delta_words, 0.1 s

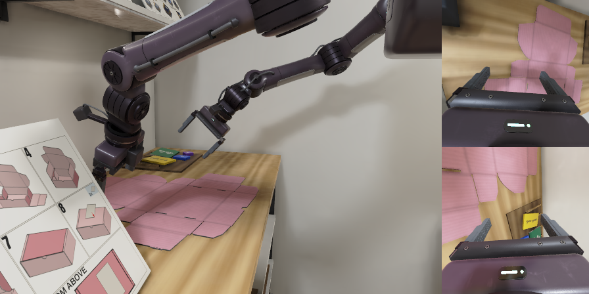R -87 220 1126, -67 73 10, -70 -67 26, 110. L -227 229 719, -27 86 43, 33 -34 88, 110. Base. Camera 1137, 0 20 98, 100 -2 0

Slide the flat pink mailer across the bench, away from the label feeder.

R down 5 tipaway 0 L down 5 away 1 B500500500
